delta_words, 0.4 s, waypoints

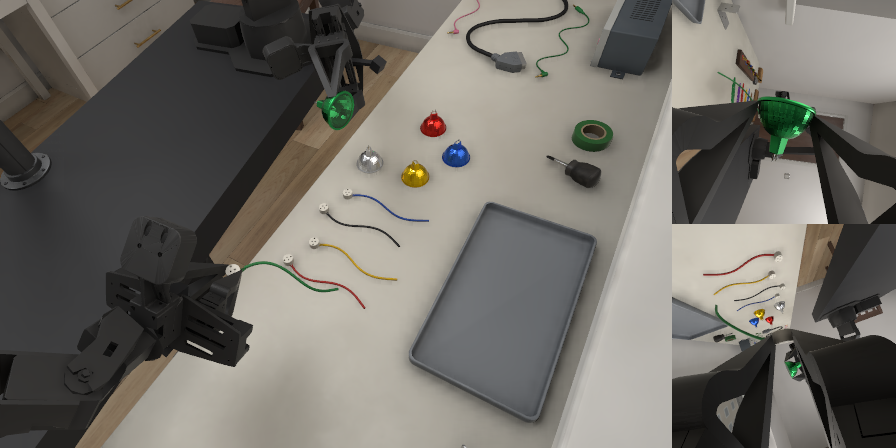R -174 429 268, 30 52 80, -90 -13 42, 16. L -47 374 474, -7 6 -100, -13 -99 -5, 49. Camera 1366, -10 79 60, 99 12 0

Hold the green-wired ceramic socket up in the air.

R right 10 up 40 away 30 cw 1 tipright 2 close 10 L left 30 up 50 near 50 tipnear 14 cw 2 tipright 26 close 10
